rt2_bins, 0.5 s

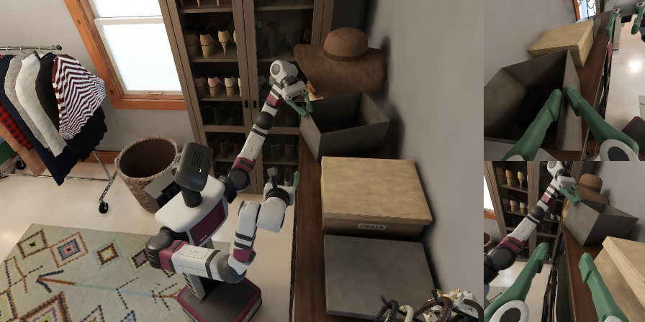R 372 172 1459, -38 89 -26, 92 39 -1, 54. L 280 452 1495, 82 -38 -42, -46 -88 -11, 4. Camera 725 -377 2193, -49 50 -71, 77 63 -9

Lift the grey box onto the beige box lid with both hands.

0 128 128 128 128 128 128 117 127 118 127 129 129 134 255
